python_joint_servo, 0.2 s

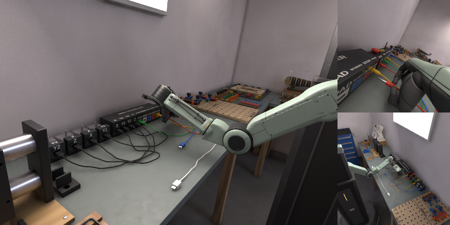R joints 81 41 72 -55 -98 82, -3 -692 37, -27 -22 -94, -96 -5 28, 0, tips 22 42 128, 25 68 131, 8 54 75, -13 52 67. Torso joints 468. Base. Camera 831 -130 425, -78 -53 -33, -58 81 9
arm.servo_j([1.420, 0.709, 1.254, -0.960, -1.716, 1.434])
arm.gripper.move(0.000)
arm.move_thumb(0.022, 0.042, 0.128)
arm.move_index(0.025, 0.068, 0.131)
arm.move_middle(0.008, 0.054, 0.075)
arm.move_ring(-0.013, 0.052, 0.067)
torso.move(0.468)
base.move(0.000, 0.000, 0.000)

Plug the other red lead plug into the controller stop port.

arm.servo_j([1.423, 0.760, 1.119, -0.980, -1.673, 1.513])
arm.move_thumb(0.023, 0.051, 0.124)
arm.move_index(0.027, 0.059, 0.126)
arm.move_middle(0.008, 0.053, 0.076)
arm.move_ring(-0.013, 0.051, 0.068)
